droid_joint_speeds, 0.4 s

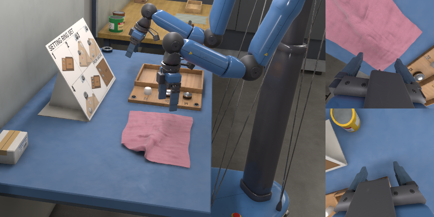R joints 29 2 111 -3 -93 7, 453 -436 97, 27 -22 -94, -60 -80 1, 77. L joints -9 14 100 0 -113 9, 503 150 102, 0 0 -100, 0 -100 0, 94. Torso joints 732. Base. Camera 1065 1364 722, -37 -82 -44, -92 37 8

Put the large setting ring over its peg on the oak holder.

[0.44, 0.37, -0.50, 0.13, 0.24, -0.32, 0.18, 0.00, 0.00, 0.00, 0.00, 0.00, 0.00, 0.00, 0.000, 0.000, 0.000, 0.000]
